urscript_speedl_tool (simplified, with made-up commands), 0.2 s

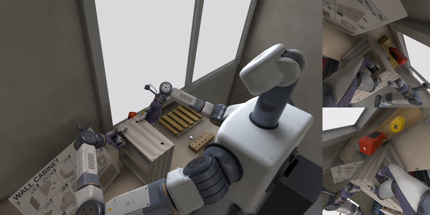R -74 767 810, -51 -7 -86, -11 99 -2, 10, tips 15 35 124, 23 60 125, 5 60 126, -13 59 122, -27 57 109. L -147 765 738, 72 -5 69, 0 -100 -8, 10, tips 16 -37 124, 24 -61 125, 8 -61 125, -10 -43 56, -22 -42 51. Base. Camera 1031, 2 64 77, 100 -4 0

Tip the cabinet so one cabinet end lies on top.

right: speedl(in_tool([0.047, 0.041, -0.014, 0.04, 0.01, 0.14]), a=5)
right: rq_move(255)
right: set_thumb([0.000, 0.000, 0.000])
right: set_index([0.000, 0.000, 0.000])
right: set_middle([0.000, 0.000, 0.000])
right: set_ring([0.000, 0.000, 0.000])
right: set_little([0.000, 0.000, 0.000])
left: speedl(in_tool([0.048, -0.040, -0.004, 0.01, -0.02, -0.19]), a=5)
left: rq_move(255)
left: set_thumb([0.000, 0.000, 0.000])
left: set_index([0.000, 0.000, 0.000])
left: set_middle([0.000, 0.000, 0.000])
left: set_ring([0.000, 0.000, 0.000])
left: set_little([0.000, 0.000, 0.000])
set_base([0.000, 0.000, 0.00])
